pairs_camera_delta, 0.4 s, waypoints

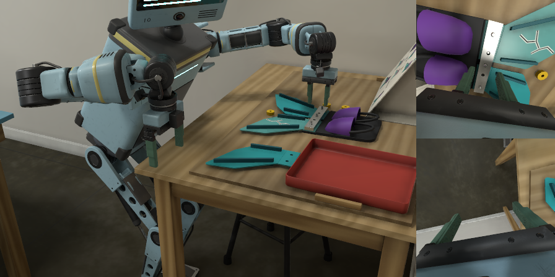R -103 32 1146, 3 90 44, 47 -40 79, 110. L 388 -132 1614, 3 90 43, -89 -17 42, 46. Base. Camera 703, -3 -90 -44

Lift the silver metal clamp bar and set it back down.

R: position x=+0 y=+0 z=+0 | L: position x=+3 y=+50 z=+24 rotation rx=+0.0 ry=+0.1 rz=-0.1 | base forward=+0 left=+0 turn_left=+0.0
